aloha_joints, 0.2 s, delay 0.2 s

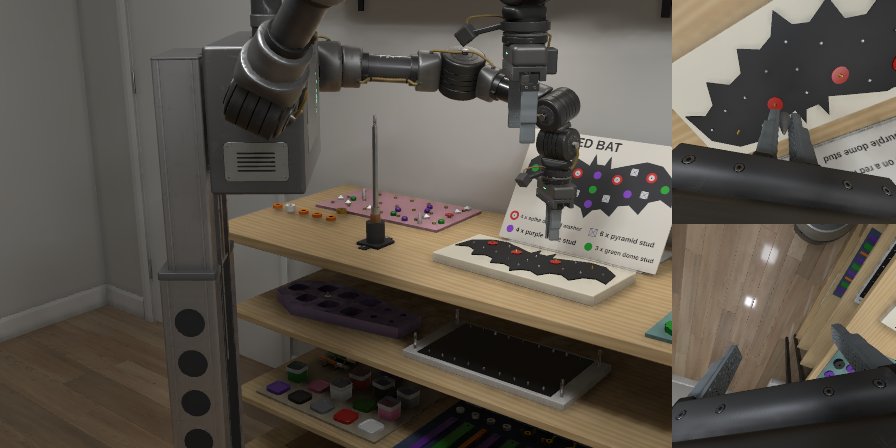R joints -27 142 34 98 -77 44 131, 477 -416 450, 0 0 -100, 0 100 0, 110. L joints 88 9 -112 49 -72 14 143, 651 184 94, -1 0 -100, -17 99 0, 13. Torso joints 781. Base. Camera 286 -1647 679, -6 95 -29, 100 6 -2
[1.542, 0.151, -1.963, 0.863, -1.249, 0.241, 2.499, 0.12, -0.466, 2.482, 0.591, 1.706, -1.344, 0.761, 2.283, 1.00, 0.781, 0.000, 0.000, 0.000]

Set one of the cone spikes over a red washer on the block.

[1.498, 0.071, -2.006, 0.710, -1.219, 0.281, 2.448, 0.00, -0.467, 2.481, 0.590, 1.705, -1.344, 0.761, 2.281, 1.00, 0.781, 0.000, 0.000, 0.000]
